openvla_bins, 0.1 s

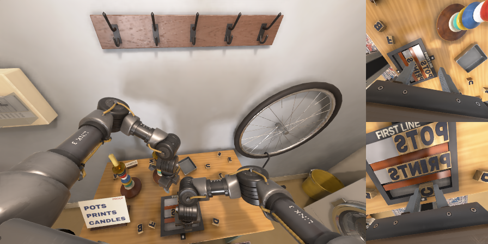R 19 500 621, 0 77 64, 99 -7 8, 33. L -60 320 639, 1 76 65, 49 -57 66, 60. Base. Camera 828, 0 -76 -65

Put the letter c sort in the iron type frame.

128 129 130 128 128 128 0 128 128 128 128 128 128 139 128 128 128
